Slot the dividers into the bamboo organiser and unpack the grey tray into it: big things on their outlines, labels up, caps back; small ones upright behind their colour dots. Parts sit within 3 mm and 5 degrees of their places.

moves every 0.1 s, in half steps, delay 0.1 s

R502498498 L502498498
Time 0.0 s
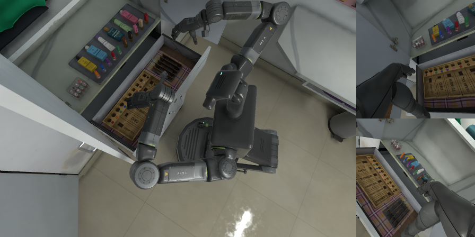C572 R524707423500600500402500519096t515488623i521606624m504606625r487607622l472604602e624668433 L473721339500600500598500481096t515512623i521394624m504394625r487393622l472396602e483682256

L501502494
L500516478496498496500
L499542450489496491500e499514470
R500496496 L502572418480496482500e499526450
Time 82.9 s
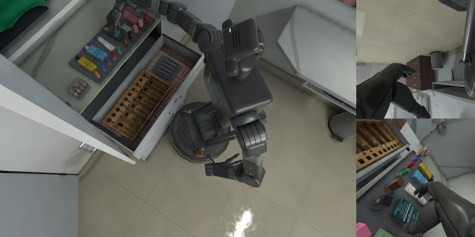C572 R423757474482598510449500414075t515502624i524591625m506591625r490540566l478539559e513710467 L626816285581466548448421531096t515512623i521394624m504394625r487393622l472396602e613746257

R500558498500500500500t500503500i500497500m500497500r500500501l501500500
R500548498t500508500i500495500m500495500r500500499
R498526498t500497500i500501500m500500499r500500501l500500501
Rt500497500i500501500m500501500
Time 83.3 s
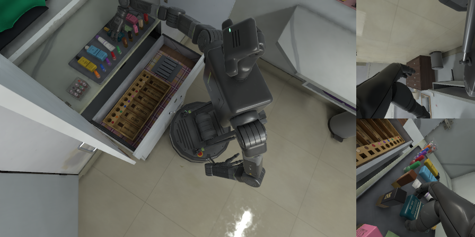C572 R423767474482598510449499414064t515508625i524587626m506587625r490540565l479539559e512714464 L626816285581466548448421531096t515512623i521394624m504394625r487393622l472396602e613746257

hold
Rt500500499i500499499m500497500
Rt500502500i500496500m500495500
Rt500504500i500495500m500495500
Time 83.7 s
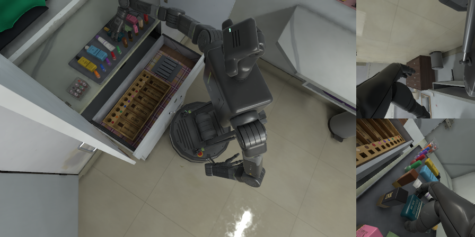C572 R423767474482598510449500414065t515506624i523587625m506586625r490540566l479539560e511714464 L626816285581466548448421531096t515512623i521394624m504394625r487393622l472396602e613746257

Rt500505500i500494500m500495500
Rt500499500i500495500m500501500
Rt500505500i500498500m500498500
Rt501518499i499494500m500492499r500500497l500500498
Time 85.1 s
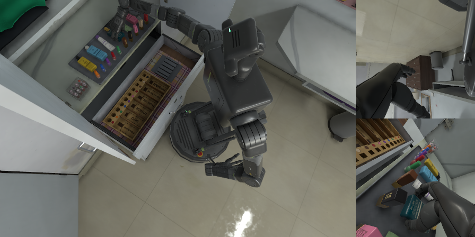C572 R423764474482598510449500414058t515509625i524582625m507583625r491541558l479540553e512712465 L626816285581466548448421531096t515512623i521394624m504394625r487393622l472396602e613746257

R502400484r499501499l500501499
R505392472
R506398458498500498500
R506408440r500501499l500501499
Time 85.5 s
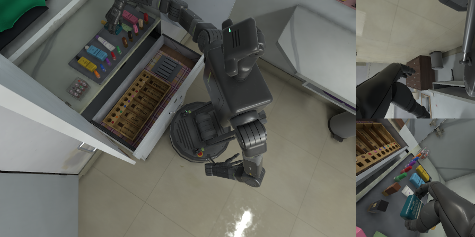C572 R424743470482598510449500414058t515509625i524582625m507583626r490542557l479541552e515703471 L626816285581466548448421531096t515512623i521394624m504394625r487393622l472396602e613746257

R508426424498500498500
R511450409498500496500
R512472399
R513482393496500498500
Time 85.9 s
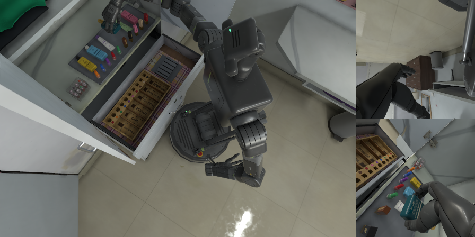C572 R426730454484598510449500414058t515509625i524582625m507583626r490543556l478542551e517701472 L626816285581466548448421531096t515512623i521394624m504394625r487393622l472396602e613746257

R513484391496502498500
R515484393496502496500
R515486391496500496500
R513486391
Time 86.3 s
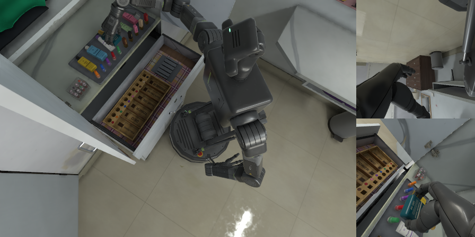C572 R430727431487599508448500414058t515509625i524582625m507583626r490543556l478542551e515702471 L626816285581466548448421531096t515512623i521394624m504394625r487393622l472396602e613746257

R513484391496500498500
R513484391496500496500
R513490393
R513504393498500498500
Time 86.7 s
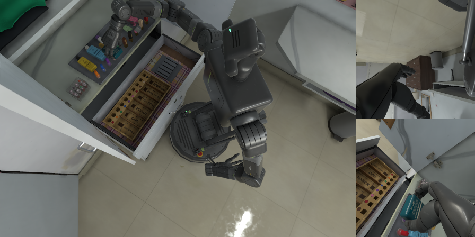C572 R434724408490599506448500414058t515509625i524582625m507583626r490543556l478542551e507707464 L626816285581466548448421531096t515512623i521394624m504394625r487393622l472396602e613746257

R514522397496502498500
R514540403496502496500
R513554409
R511560411498500498500
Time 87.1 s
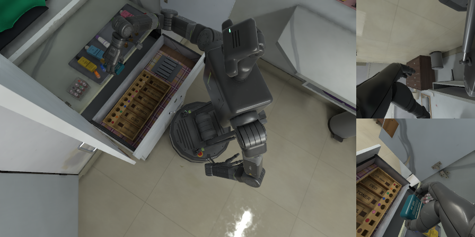C572 R437729389492600505448500415058t515509625i524582625m507583626r490543556l478542551e501713457 L626816285581466548448421531096t515512623i521394624m504394625r487393622l472396602e613746257

R511562413498500498500
R513562413498500498500
R513564413498500498500
R513564413496500498500
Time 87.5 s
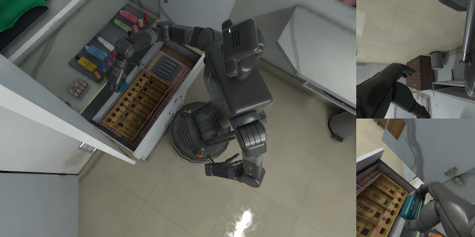C572 R440744368494600504447500415058t515509625i524582625m507583626r490543556l478542551e497725444 L626816285581466548448421531096t515512623i521394624m504394625r487393622l472396602e613746257

R513562413
R513562413498500498500
R511560413498500498500
R511562413498500498500
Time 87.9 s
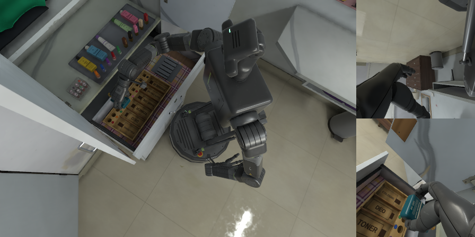C572 R443758349497600502447500415058t515509625i524582625m507583626r490543556l478542551e496734430 L626816284581466548448421531096t515512623i521394624m504394625r487393622l472396602e613746257

R513560415498502498500
R512562417
R512568421498500498500
R508580442
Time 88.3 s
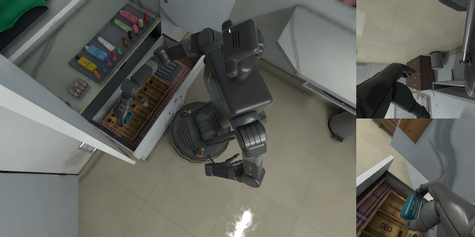C572 R446771331499600501447500415058t515509625i524582625m507583625r490543556l478542551e497740416 L626816284581466548448421531096t515512623i521394624m504394625r487393622l472396602e613746257

R505588466498500500500
R501576486
R500554496
R500526502
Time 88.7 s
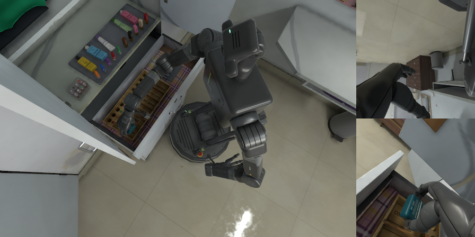C572 R447788324500600501447500415058t515509625i524582625m507583626r490543556l478542551e501744411 L626816284581466548448421531096t515512623i521394624m504394625r487393622l472396602e613746257

hold
R498498502
hold
R498500502
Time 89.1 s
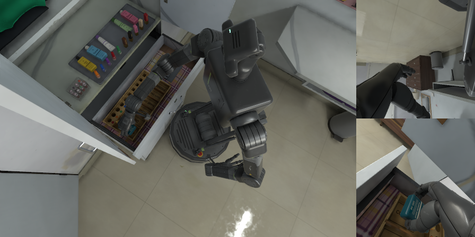C572 R447791324499600500447500415058t515509625i524582625m507583626r490543556l478542551e502744411 L626816284581466548448421531096t515512623i521394624m504394625r487393622l472396602e613746257

R493514505
R489530509
R491540507
R498540502
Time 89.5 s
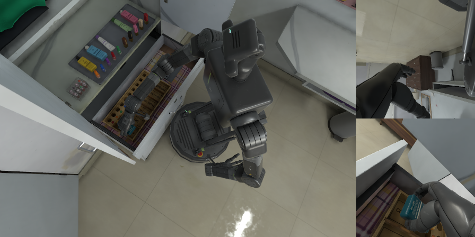C572 R446796325499600500447500415058t515509625i524582625m507583626r490543556l478542551e502745410 L626816284581466548448421531096t515512623i521394624m504394625r487393622l472396602e613746257

R500534500500498500500
R500524502
R500510502500500500500
hold
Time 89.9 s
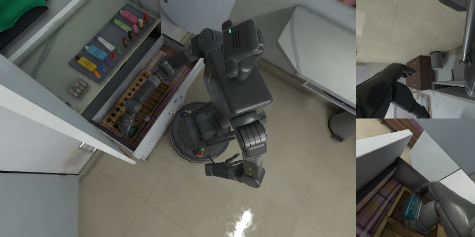C572 R446802325500600500448500415058t515509625i524582625m507583626r490543556l478542551e503746409 L626816284581466548448421531096t515512623i521394624m504394625r487393622l472396602e613746257

hold
hold
hold
Rt501531494
R500498504
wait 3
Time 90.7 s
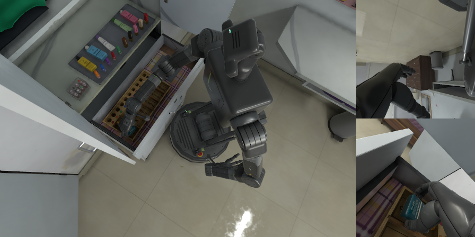C572 R446802326500600500447500415058t515510624i524582625m507583626r490543556l478542551e503746409 L626816284581466548448421531096t515512623i521394624m504394625r487393622l472396602e613746257

R498500500t500516499i500492500m499492499
Rt501500500i500499500m500499500
Rt500499500i500501500m500501500
Rt500499500i500502500m500502500
Rt500499500i500502500m500502500
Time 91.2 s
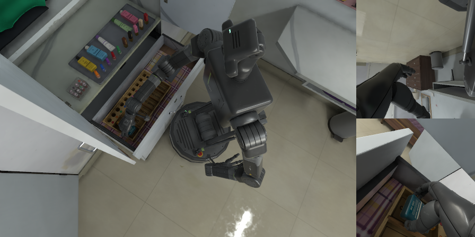C572 R446802326500600500447500415062t515507624i524584625m507584626r490543556l478542551e503746409 L626816284581466548448421531096t515512623i521394624m504394625r487393622l472396602e613746257

Rt500498500i500503500m500503500
Rt500496500i500504500m500504500r500500503l500499503
Rt500498500r500499504
Rr500498507l501498506
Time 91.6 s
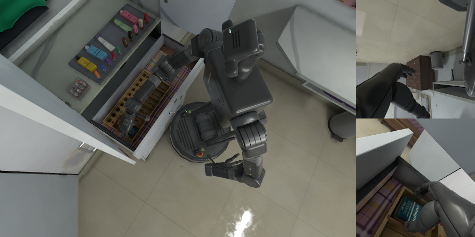C572 R446802326500600500447500415068t515504625i524588625m507587626r490542557l478541552e503746409 L626816284581466548448421531096t515512623i521394624m504394625r487393622l472396602e613746257

Rt500501500
R500486502m500500499r500499506l501499505
R498462504t500506500i499497500m500496499r500500503l500500502
R486440521t500514500i499493500m500492499r500500499l500500499
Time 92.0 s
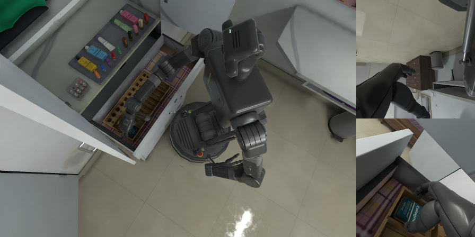C572 R446800326500600500447500415068t515505625i524589625m507588625r490540565l479539558e503745410 L626817284581466548448421531096t515512623i521394624m504394625r487393622l472396602e613746257

R469432549502500502500t501522499i499489500m499489499r500500497
R457432568t500497500i500501500m500502501r500500501l500500501
R450432575502502504500m500506501
R450434575504502504500
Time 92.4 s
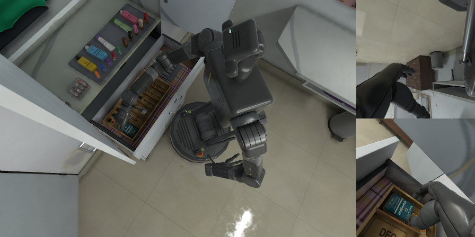C572 R440788334498600501447500415045t516520624i523581626m506580625r490540564l479539557e499741417 L626816284581466548448421531096t515512623i521394624m504394625r487393622l472396602e613746257

R452434576
R452432576504500502500
R450432575504500504500
R450432575504502504500
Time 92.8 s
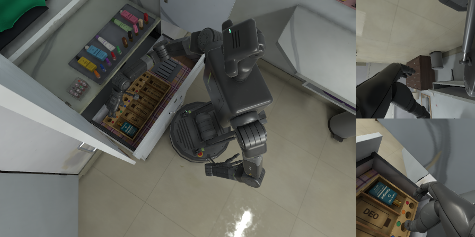C572 R428772352495600504447500415064t515508625i523586625m506586625r490540566l478539559e494732429 L626816284581466548448421531096t515512623i521394624m504394625r487393622l472396602e613746257

R452434576502502504500
R452434576502500504500
R450434575504500504500
R450436577504502504500
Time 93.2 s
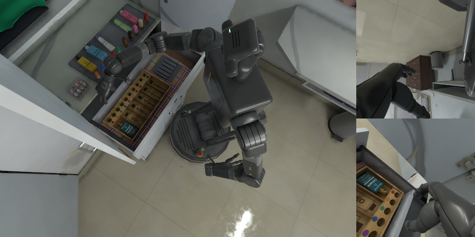C572 R418758368491599505446500416064t515508625i523586625m506586625r490540566l478539559e491723436 L626816284581466548448421531096t515512623i521394624m504394625r487393622l472396602e613746257

R450444579504502504500
R445454585504502504500
R443468589504502504500
R440480592504502504500
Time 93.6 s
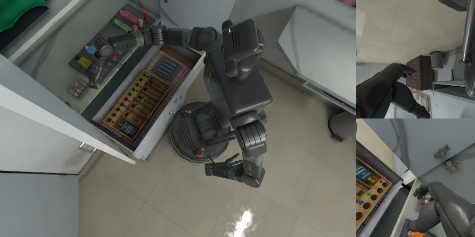C572 R406747386488599508445500417064t515508625i523586625m506586625r490540566l478539559e488716439 L626816285581466548448421531096t515512623i521394624m504394625r487393622l472396602e613746257

R440492592504500504500
R443500591503500506500
R443508589505502507500
R450510577
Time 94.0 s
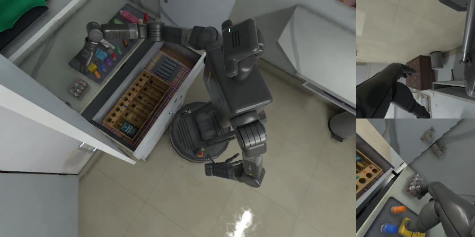C572 R393746405485598510445500417064t515508625i523586625m506586625r490540566l478539559e484710438 L626816285581466548448421531096t515512623i521394624m504394625r487393622l472396602e613746257

R462508558504502504500
R476504534
R490502515502500502500
hold
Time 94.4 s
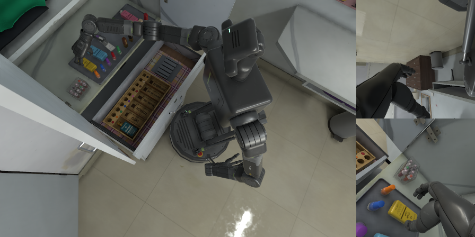C572 R386747416483598511444500417064t515508625i523586625m506586625r490540566l478539559e481707435 L626816285581466548448421531096t515512623i521394624m504394625r487393622l472396602e613746257

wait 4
R500498498
hold
hold
R500524496
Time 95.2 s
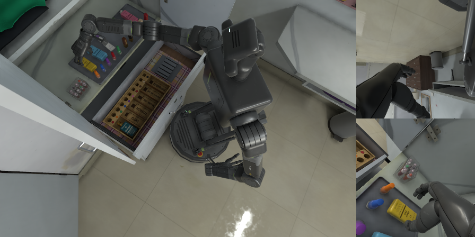C572 R386748416483598512444500417064t515508625i523586625m506586625r490540566l478539559e481707435 L626816285581466548448421531096t515512623i521394624m504394625r487393622l472396602e613746257

R500550496t500502500i500498500m500497500
R500566496t500504500i500495500m500495500
R500564498t500504500
R502558496t500503500i500499500m500498500
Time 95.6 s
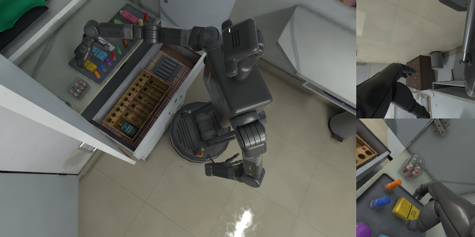C572 R386760415483598511444500417057t515511625i523582625m506582625r490540566l478539559e482711432 L626816285581466548448421531096t515512623i521394624m504394625r487393622l472396602e613746257

R502546498t500511499i500495500m500495499r500500498l501500498
R500524498t500501500i500499500m500499500r500500501l501500500
Rm500501500r500500501
R500498500t500496500
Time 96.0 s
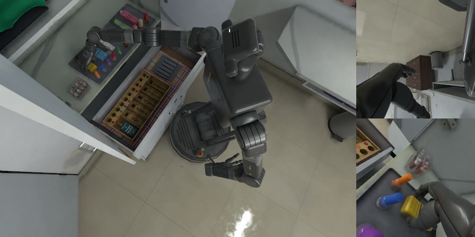C572 R386767415483598511444500417050t515515624i523580626m506580625r490540566l479539559e482713430 L626816285581466548448421531096t515512623i521394624m504394625r487393622l472396602e613746257

Rt500502500i500497500m500497500
Rt500505500i500495500m500495500
Ri500495500m500495500
R500498500t500500499i500498500m500499500
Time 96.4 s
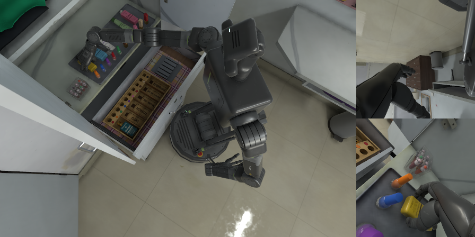C572 R386767415483598511444500417048t515515625i523577626m506577625r490540566l479539559e482713430 L626816285581466548448421531096t515512623i521394624m504394625r487393622l472396602e613746257

Rt500511499i500496500m500496499r500500499
Rt501522496i499491498m500491497r500500497l500500498
Rt502530493i499486497m500487496
Rm499487496r500500497l501500497
Rt502529493i499485497m499485496r500500497
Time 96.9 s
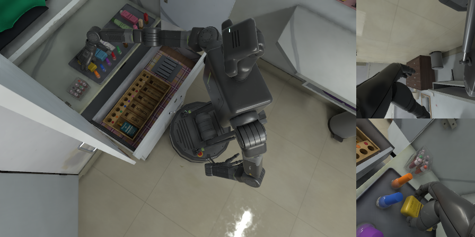C572 R386767415483598512444500417044t515517624i524577625m507577625r490540563l479539557e482713430 L626816285581466548448421531096t515512623i521394624m504394625r487393622l472396602e613746257

Rr500500497l501500498
Rr500500497l500500498
R500494500
R500470500r500500497l500500498
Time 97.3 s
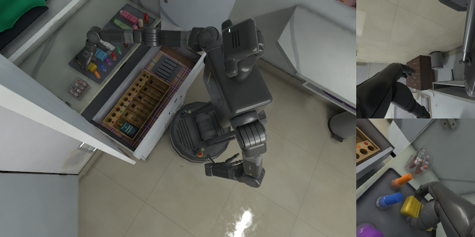C572 R386767415483598512444500417044t515517624i524576625m506576625r490540560l479539554e482713430 L626816285581466548448421531096t515512623i521394624m504394625r487393622l472396602e613746257

R502442498
R509414495
R519398488t503529492r499501498l500501499e512478541
R536394484498500498500e519478550
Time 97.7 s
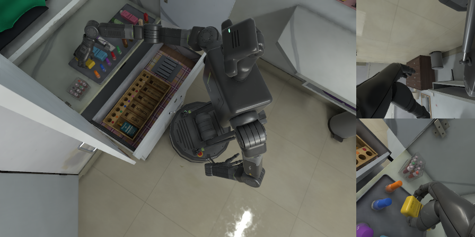C572 R387753415483598512444500417044t515517624i524576625m506576625r491540558l479539553e482711434 L626816285581466548448421531096t515512623i521394624m504394625r487393622l472396602e613746257

R553404475498500496500
R572430465496498496500r500502499l500501499
R587450456497498494500
R595464453497498494500
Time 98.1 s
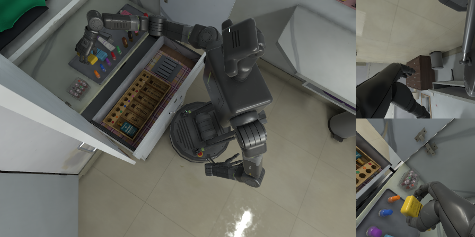C572 R399736409484598510444500417044t516517624i524576625m506576625r490542556l478541551e488708445 L626816285581466548448421531096t515512623i521394624m504394625r487393622l472396602e613746257

R599468452495500493500
R599472452495500493500
R599474452495498491500
R597490452
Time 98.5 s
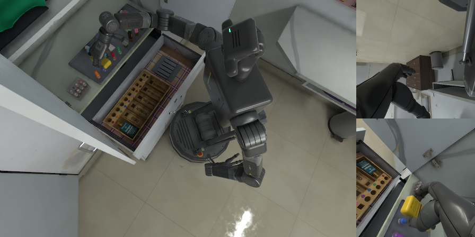C572 R423729399489599507445500416044t516517624i524576625m506576625r490542556l478541551e499708457 L626816285581466548448421531096t515512623i521394624m504394625r487393622l472396602e613746257

R595512453497498494500
R587542456495498493500
R576566461497498494500
R570580467497500494500
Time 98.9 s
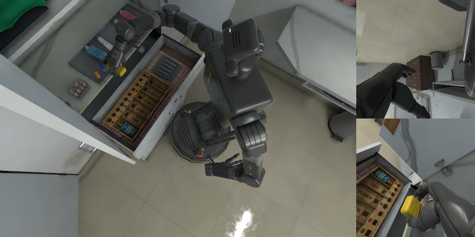C572 R442737390493600505446500416044t516517624i524576625m506576625r490542556l478541551e507709463 L626816285581466548448421531096t515512623i521394624m504394625r487393622l472396602e613746257

R568582467496500496500
R568582467496498496500
R566580466498498496500
R568582465498498496500
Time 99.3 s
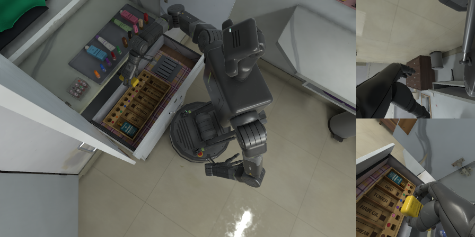C572 R457754383496600503447500415044t516517624i524576625m506576625r490542556l478541551e515713466 L626816285581466548448421531096t515512623i521394624m504394625r487393622l472396602e613746257

R568582465496500496500
R568582467496500496500
R565582468498498496500
R557588472498498496500
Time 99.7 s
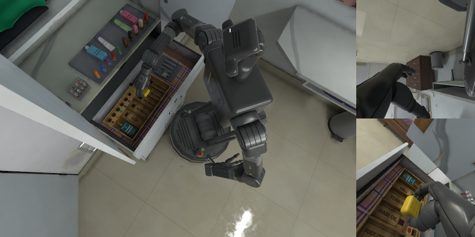C572 R470770377499600501447500415044t516517624i524576625m506576625r490542556l478541551e520719465 L626816285581466548448421531096t515512623i521394624m504394625r487393622l472396602e613746257

R542588478
R523576488
R508556497t501529493
R500530500
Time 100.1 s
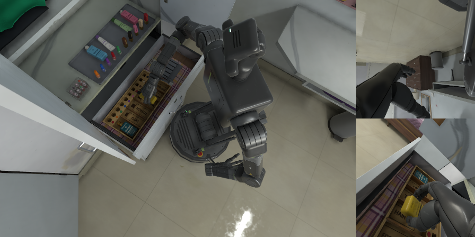C572 R478787374500600500447500415044t516517624i524576625m506576625r490542556l478541551e527728462 L626816285581466548448421531096t515512623i521394624m504394625r487393622l472396602e613746257

hold
hold
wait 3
R496498500
hold
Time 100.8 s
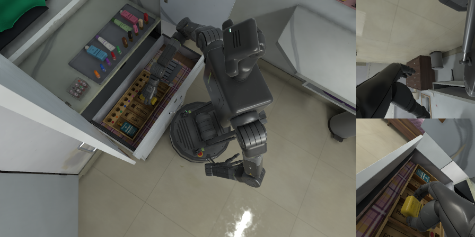C572 R478790374500600500447500415044t515517624i524576625m506576625r490542556l478541551e528730461 L626816285581466548448421531096t515512623i521394624m504394625r487393622l472396602e613746257

hold
hold
R489516505
R481532508500502500500
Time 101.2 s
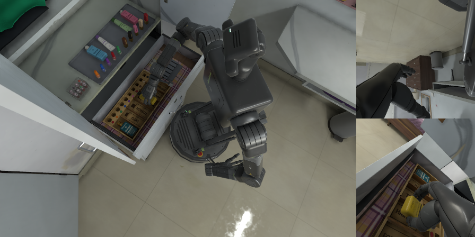C572 R478790374500600500447500415044t515517624i524576625m506576625r490542556l478541551e528730461 L626816285581466548448421531096t515512623i521394624m504394625r487393622l472396602e613746257

R485542505
R494544501
R500538500
R500528498500500500500
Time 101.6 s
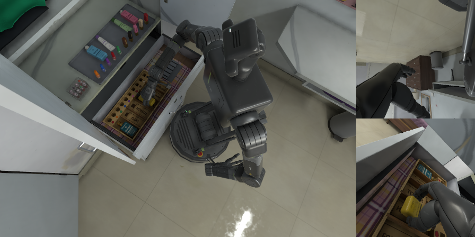C572 R475800375500600500447500415044t515517624i524576625m506576625r490542556l478541551e529733459 L626816285581466548448421531096t515512623i521394624m504394625r487393622l472396602e613746257

R500514500
R498504500
hold
hold
hold
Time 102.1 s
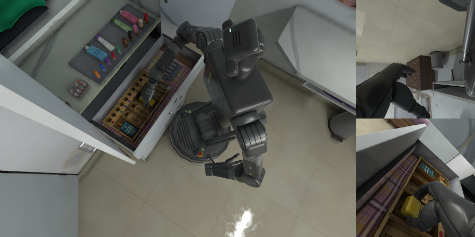C572 R476802375500600500447500415044t515517624i524576625m506576625r490542556l478541551e529733458 L626816285581466548448421531096t515512623i521394624m504394625r487393622l472396602e613746257

R500498498t502522495i499489498m500489497
Rt501508499i500496499m500496499
Rt500499500i500501500m500501500
Rt500499500i500501500m500501500
Rt500499500i500502500m500502500
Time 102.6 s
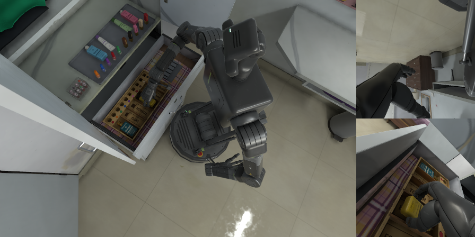C572 R476802375500600500447500415048t515515624i524578625m506578625r490542556l478541551e529734458 L626816285581466548448421531096t515512623i521394624m504394625r487393622l472396602e613746257

Rt500499500i500502500m500502500
Rt500494500i500505500m500505500r500499501l500499501
Rt500496500i500504500m500503500r500497503l501498503
Rt500498500i500501500r500498506l501498505
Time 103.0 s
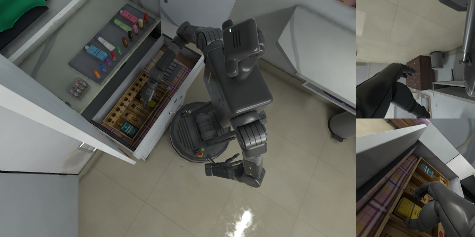C572 R476802375500600500447500415057t515511624i524582625m506582625r490541557l478540552e529734458 L626816285581466548448421531096t515512623i521394624m504394625r487393622l472396602e613746257

Rt500501500
R498496500r500500503
R498476500r500500502l500500502
R494454503t500497500i500503500m500503500r500500502
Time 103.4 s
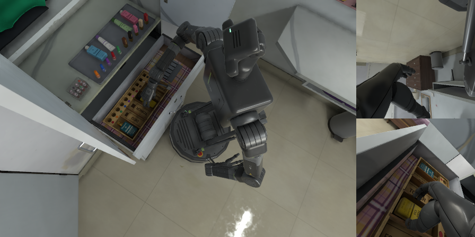C572 R476800375500600500447500415055t515511624i524581625m506582625r490540563l479539557e529733458 L626816285581466548448421531096t515512623i521394624m504394625r487393622l472396602e613746257

R474438521t500493500i500508500m500507500r500500502l500500502
R452434539502498502500r500500502
R439432548504498504500r500500502l500500502
R439432550
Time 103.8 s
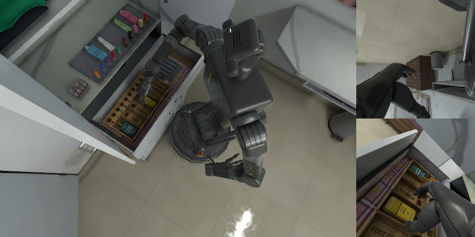C572 R469788380499600501447500415068t515505624i524589625m507588625r490540565l478539559e525726463 L626816285581466548448421531096t515512623i521394624m504394625r487393622l472396602e613746257

R439432550502500504500
R436432552504498504500
R437432550504498504500
R437432550
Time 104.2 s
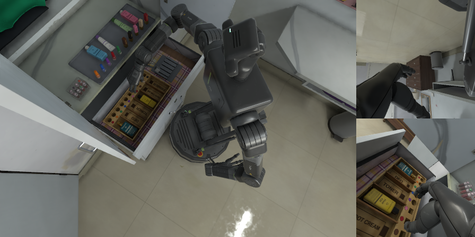C572 R454772392495600503448500414069t515505624i524589625m507589625r490540566l478539560e518711469 L626816285581466548448421531096t515512623i521394624m504394625r487393622l472396602e613746257

R437434550502500504500
R437434550504498504500
R437434550504498504500
R434434552504500504500
